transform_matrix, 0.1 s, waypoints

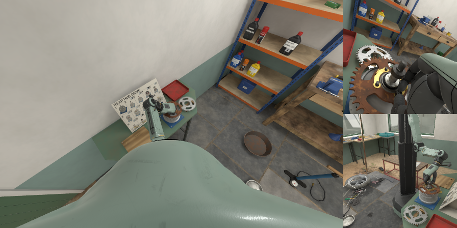R 636 -19 140, 14 -5 -99, 16 -98 7, 1, tips 22 42 129, 25 69 131, 8 53 80, -13 51 71. Base. Head -3 58. Camera 98 -3 973, 53 -3 -85, -5 -100 0
matrix: 0.976 0.164 0.143 0.636 0.172 -0.984 -0.051 -0.019 0.132 0.074 -0.988 0.140; gripper: 0.001; thumb: 0.022 0.042 0.129; index: 0.025 0.069 0.131; middle: 0.008 0.053 0.080; ring: -0.013 0.051 0.071
base: 0.000 0.000 0.000
head: -0.055 1.013

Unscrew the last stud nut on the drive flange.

matrix: 0.961 0.232 0.153 0.637 0.241 -0.969 -0.050 -0.020 0.136 0.085 -0.987 0.140; gripper: 0.000; thumb: 0.023 0.050 0.125; index: 0.026 0.062 0.127; middle: 0.008 0.054 0.078; ring: -0.013 0.051 0.069
head: -0.050 1.011
